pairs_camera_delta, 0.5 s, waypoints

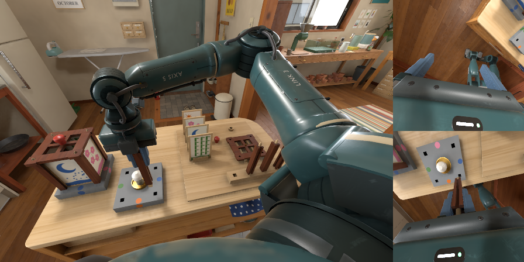R -151 83 400, 1 77 64, 98 -14 15, 20. L -500 169 88, 0 77 64, 82 -37 44, 110. Base. Head -35 40. Camera 529, 0 -77 -64

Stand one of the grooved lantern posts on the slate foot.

R: position x=-97 y=+41 z=+7 rotation rx=-0.1 ry=-0.3 rz=+0.4 grip=-6 | L: position x=+0 y=+0 z=+0 rotation rx=+0.0 ry=+0.0 rz=-0.1 | base forward=+0 left=+0 turn_left=+0.0
